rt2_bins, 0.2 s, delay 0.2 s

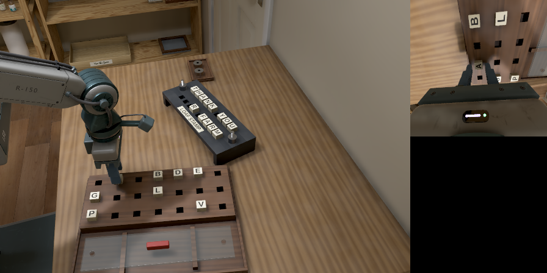R 421 -280 59, -1 0 -100, -22 -98 0, 30. Camera 448 -896 697, 21 70 -68, 95 -31 -2

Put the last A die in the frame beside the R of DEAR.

0 128 128 126 128 128 128 186
